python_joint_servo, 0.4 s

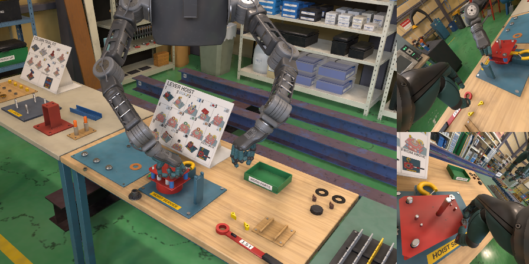R joints 47 19 -65 52 91 -57 -76, 567 -84 86, 1 0 -100, 3 100 0, 12, tips 18 28 107, 18 67 108, 6 43 74, -10 41 66. L joints 63 25 -68 48 98 -60 -63, 667 165 215, -1 0 -100, -32 95 1, 17, tips 15 -25 125, 15 -70 125, 6 -43 74, -10 -40 66. Torso joints 605. Base. Camera 1833 -68 947, -88 6 -46, 6 100 2
right.servo_j([0.819, 0.340, -1.128, 0.914, 1.581, -0.987, -1.319])
right.gripper.move(0.012)
right.move_thumb(0.018, 0.028, 0.107)
right.move_index(0.018, 0.067, 0.108)
right.move_middle(0.006, 0.043, 0.074)
right.move_ring(-0.010, 0.041, 0.066)
left.servo_j([1.093, 0.441, -1.190, 0.841, 1.713, -1.047, -1.091])
left.gripper.move(0.017)
left.move_thumb(0.015, -0.025, 0.125)
left.move_index(0.015, -0.070, 0.125)
left.move_middle(0.006, -0.043, 0.074)
left.move_ring(-0.010, -0.040, 0.066)
torso.move(0.605)
base.move(0.000, 0.000, 0.000)

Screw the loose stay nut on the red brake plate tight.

right.servo_j([0.887, 0.220, -1.121, 0.685, 1.632, -1.169, -1.634])
right.gripper.move(0.003)
right.move_thumb(0.017, 0.033, 0.107)
right.move_index(0.018, 0.058, 0.108)
right.move_middle(0.006, 0.044, 0.074)
left.servo_j([1.093, 0.440, -1.189, 0.840, 1.714, -1.047, -1.092])
left.move_index(0.015, -0.069, 0.125)
left.move_middle(0.006, -0.044, 0.074)
